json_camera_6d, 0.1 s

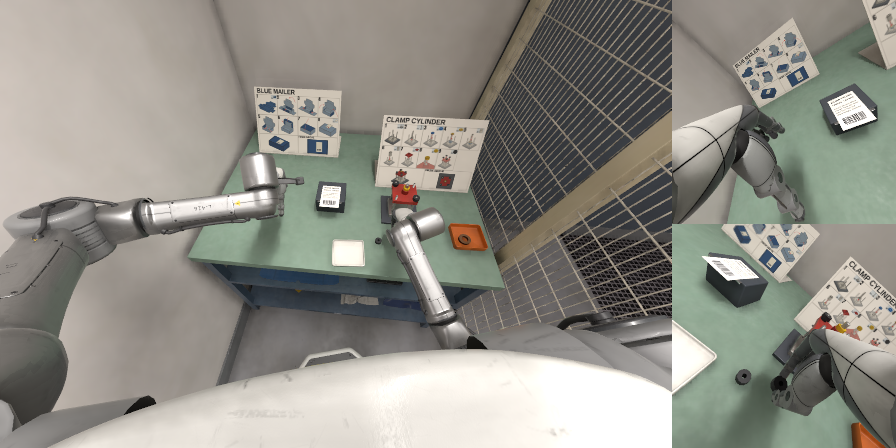R 215 31 821, 0 58 82, -7 -81 58, 11, tips 15 32 134, 16 69 135, 7 49 67, -12 47 60. L -173 -86 733, 0 58 81, 16 80 -57, 104, tips 9 10 133, 25 -112 135, 6 -113 135, -11 -113 131. Base. Camera 756, 0 -58 -82
{"right": {"position": [0.215, 0.031, 0.821], "rotation": [-0.998, 0.059, -0.036, -0.069, -0.815, 0.576], "gripper": 0.011, "thumb": [0.015, 0.032, 0.134], "index": [0.016, 0.069, 0.135], "middle": [0.007, 0.049, 0.067], "ring": [-0.012, 0.047, 0.060]}, "left": {"position": [-0.173, -0.086, 0.733], "rotation": [0.988, -0.127, 0.091, 0.156, 0.804, -0.574], "gripper": 0.104, "thumb": [0.009, 0.010, 0.133], "index": [0.025, -0.112, 0.135], "middle": [0.006, -0.113, 0.135], "ring": [-0.011, -0.113, 0.131]}, "base": [0.000, 0.000, 0.000]}

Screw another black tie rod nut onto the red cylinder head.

{"right": {"position": [0.232, 0.000, 0.787], "rotation": [-0.977, 0.172, -0.124, -0.212, -0.796, 0.567], "gripper": 0.000, "thumb": [0.016, 0.042, 0.132], "index": [0.018, 0.059, 0.132], "middle": [0.007, 0.049, 0.067], "ring": [-0.011, 0.047, 0.060]}, "left": {"position": [-0.172, -0.086, 0.733], "rotation": [0.988, -0.127, 0.092, 0.157, 0.804, -0.574], "gripper": 0.104, "thumb": [0.009, 0.010, 0.133], "index": [0.025, -0.112, 0.135], "middle": [0.006, -0.113, 0.135], "ring": [-0.011, -0.113, 0.131]}, "base": [0.000, 0.000, -0.001]}
